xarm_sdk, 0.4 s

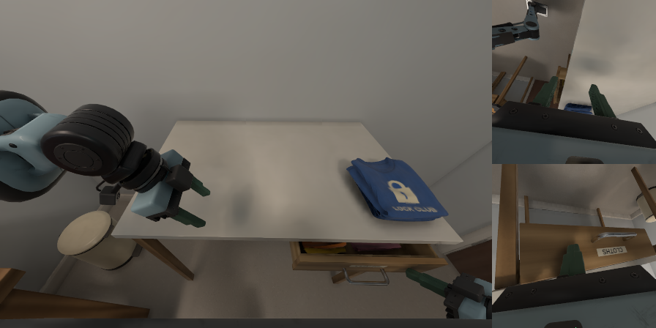R 297 -456 757, 64 39 -66, -51 86 1, 0. L 380 96 977, 5 -47 -88, 100 1 5, 60. Base. Head 0 46. Camera 202 0 1290, 70 0 -72, 0 -100 0
right.set_servo_cartesian([296.9, -456.4, 757.4, 178.8, 48.6, -150.3])
right.set_gripper_position(0)
left.set_servo_cartesian([380.3, 95.7, 977.1, 176.7, 27.9, 89.0])
left.set_gripper_position(467)
base.move(0.0, 0.0, 0.0)
head.move(0.0, 45.9)

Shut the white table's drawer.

right.set_servo_cartesian([331.0, -456.7, 753.2, 181.4, 51.1, -151.4])
left.set_servo_cartesian([380.9, 95.5, 976.9, 176.8, 27.9, 89.1])
head.move(-0.1, 45.9)
